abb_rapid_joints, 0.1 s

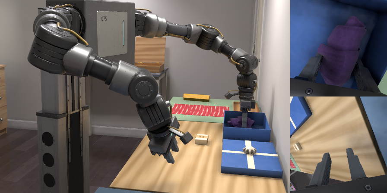R joints 80 55 -104 93 -43 24 -48, 513 -275 119, 0 64 -77, 0 -77 -64, 30. L joints 78 51 -111 64 -60 6 122, 531 527 24, 0 0 -100, -27 96 0, 56. Torso joints 782. Base. Camera 957 -1305 523, -45 87 -20, 89 47 1
T_ROB_R: MoveAbsJ [80.0,54.7,-103.8,93.0,-42.8,24.3,-48.2], vmax, fine, tool0;
T_ROB_R: g_MoveTo 30.2;
T_ROB_L: MoveAbsJ [78.3,50.8,-110.8,64.1,-59.8,5.8,122.1], vmax, fine, tool0;
T_ROB_L: g_MoveTo 56.0;
Set_torso [781.5];
Set_base [0.0,0.0,0.0];

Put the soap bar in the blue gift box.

T_ROB_L: MoveAbsJ [78.4,50.8,-110.8,64.2,-59.9,5.8,122.2], vmax, fine, tool0;
